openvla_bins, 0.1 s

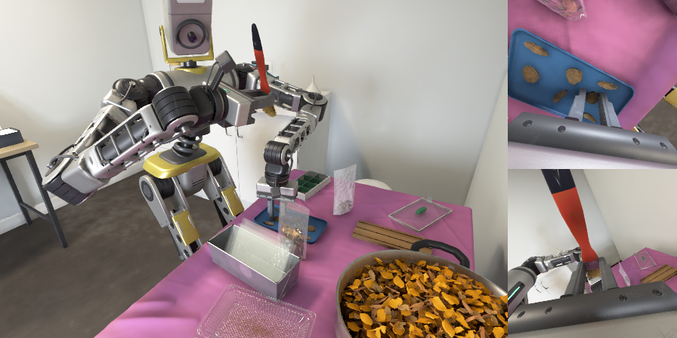R 20 -151 614, 71 -26 66, 68 50 -54, 25. L 70 146 875, 4 91 42, -94 -11 32, 24. Base. Camera 520, -4 -91 -42

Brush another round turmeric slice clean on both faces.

128 128 128 128 128 128 35 128 121 125 127 126 128 50 128 128 128
